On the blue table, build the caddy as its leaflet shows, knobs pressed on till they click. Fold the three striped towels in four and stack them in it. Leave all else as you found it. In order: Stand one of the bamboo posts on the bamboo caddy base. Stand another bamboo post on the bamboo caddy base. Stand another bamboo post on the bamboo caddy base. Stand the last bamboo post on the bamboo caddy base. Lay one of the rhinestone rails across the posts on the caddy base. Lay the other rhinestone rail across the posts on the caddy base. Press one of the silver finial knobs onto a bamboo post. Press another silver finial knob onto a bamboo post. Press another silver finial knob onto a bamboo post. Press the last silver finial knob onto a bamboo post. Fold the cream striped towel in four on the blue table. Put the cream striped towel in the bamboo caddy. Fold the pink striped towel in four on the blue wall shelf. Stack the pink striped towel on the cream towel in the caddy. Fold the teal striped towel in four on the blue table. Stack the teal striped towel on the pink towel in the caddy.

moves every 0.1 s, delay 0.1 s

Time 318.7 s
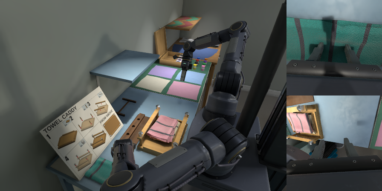C532 R565642526482589459535545582050e631554507 L479693371500600500591500458056e489596304

hold
L501502499500500500490
hold
L501502499500500500505
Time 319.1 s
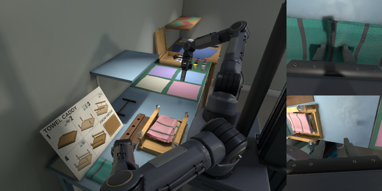C532 R565642526482589459535545582050e631554507 L479693371500600500591500458043e489596304

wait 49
L501502499500500500495
hold
hold
hold
hold
hold
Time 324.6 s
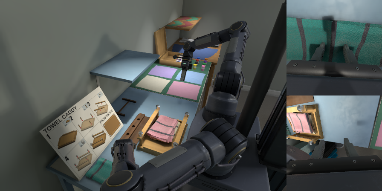C532 R565641526482589459535545582050e631554507 L479693371500600500591500458048e489596304

hold
hold
L501502499500499500495
hold
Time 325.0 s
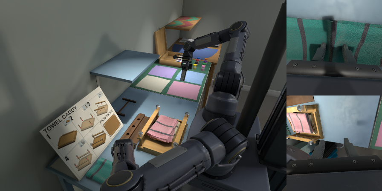C532 R565641526482589459535545582050e631554507 L479693371500600500591500458043e489596304

hold
hold
L501502499500500499495
hold
hold
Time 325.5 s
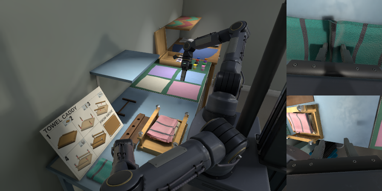C532 R565641526482589459535545582050e631554507 L479693371500600500591500458034e489596304

hold
L501502498500500500495
hold
hold
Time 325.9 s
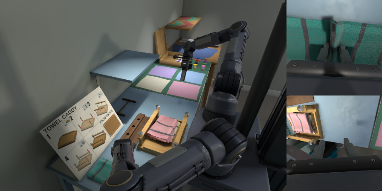C532 R565642526482589459535545582050e631554507 L479693371500600500591500458029e489596304

hold
L501502499500500500495
hold
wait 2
L500502498500500500495
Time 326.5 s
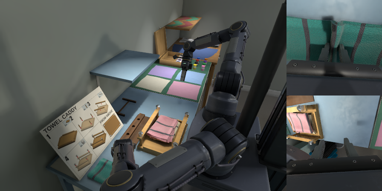C532 R565641526482589459535545582050e631554507 L479693371500600500591500458024e489596304

hold
hold
hold
L501502499500500500495
hold
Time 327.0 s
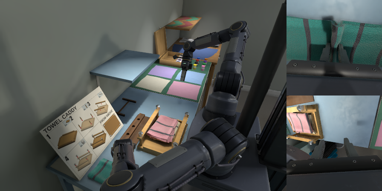C532 R565642526482589459535545582050e631554507 L479693371500600500591500458020e489596304

hold
hold
L501502498500500500495
hold
hold
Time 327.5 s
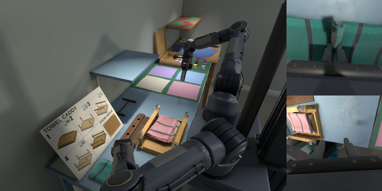C532 R565642526482589459535545582050e631554507 L479693371500600500591500458012e489596304

hold
L501502499500500500496
hold
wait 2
L501502498500500500495
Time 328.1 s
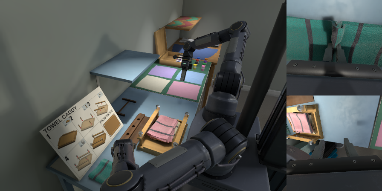C532 R565641526482589459535545582050e631554507 L479693371500600500591500458010e489596304

L501502498500500500495
hold
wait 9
L500499499
L501495499
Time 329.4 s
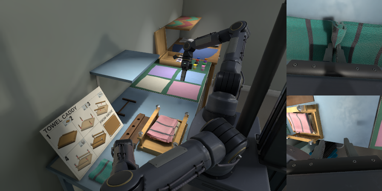C532 R565641526482589459535545582050e631554506 L479693371500600500591500458008e489595304

L501488499
L501481499
L501477499e504484496
L500475499e505485495
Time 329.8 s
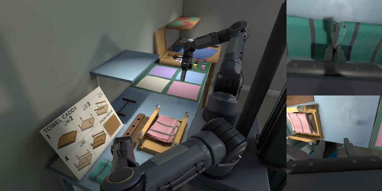C532 R565641526482589459535545582050e631554506 L479688371500600500591500458008e489591304

L500474499
L501474499
L501474499
L501473499
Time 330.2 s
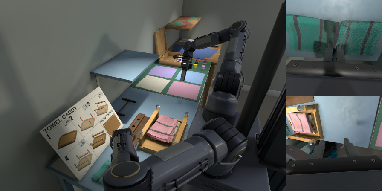C532 R565641526482589459535545582050e631554507 L479677371500600500591500458008e492584302

L500472500500499500500e507483497
L500470500e508484497
L501469499500499500500
L501468499500499500500
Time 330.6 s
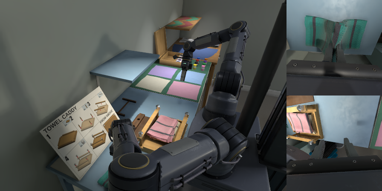C532 R565642526482589459535545582050e631554507 L479665371500600500591500459008e495576301

L500468499500498500500
L500469499500498499500
L501470500500498499500e509485498
L501471500500497500500e509486498
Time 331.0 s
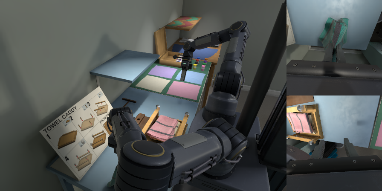C532 R565641526482589459535545582050e631554506 L479651371500600500592500461008e500566301

L503471501500494500500e510484500
L505470503500491500500
L508470505500488500500
L510471507500485500500
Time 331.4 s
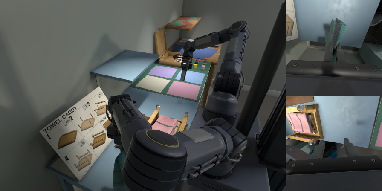C532 R565642526482589459535545582050e631554507 L480639372500600500595500468008e504559301

L512472509500483500500
L513473511500482500500e509482508
L514476512500481500500
L514480513501481499500
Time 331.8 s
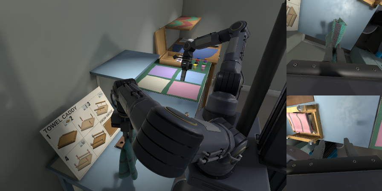C532 R565641526482589459535545582050e631554507 L484627376499600499600501492008e509550304

L513485513501483499500
L513488514500484500500
L514490516500483500500
L515492517500483500500
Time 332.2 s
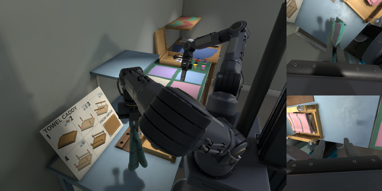C532 R565641526482589459535545582050e631554507 L490620382500600500599500517008e512543310

L516492519500482500500
L517493521500482500500e496493518
L518493523501482500500e493495519
L518494524501482500500
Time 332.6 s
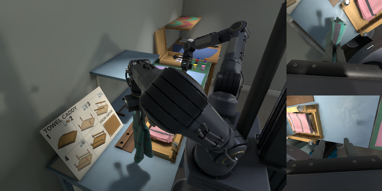C532 R565642526482589459535545582050e631554507 L496617391500600499591501541008e511539317

L518494526500482500500
R501499499 L520494528500483500500
L519495528500484500500
L519496528501484500500e490501528
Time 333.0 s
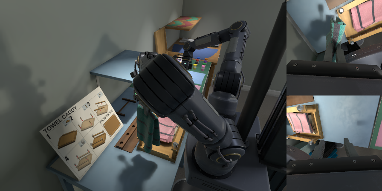C532 R565642526482589459535545582050e631554507 L504614403500600499578501563008e508536327

L518497529501486500500
L518498529500488500500
L518498530500489500500
L517499530501491500500
